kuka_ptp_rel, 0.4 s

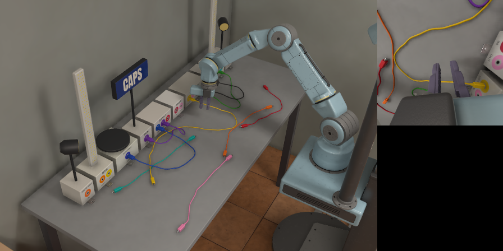R joints 16 46 27 89 -24 61 -118, 617 55 75, -7 23 -97, 93 36 1, 19. Torso joints 464. Base. Camera -167 1444 1286, 41 -65 -64, -84 -54 1

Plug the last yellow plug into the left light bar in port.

PTP_REL {A1 0.34, A2 0.86, A3 3.08, A4 0.86, A5 -5.21, A6 3.25, A7 -12.45}
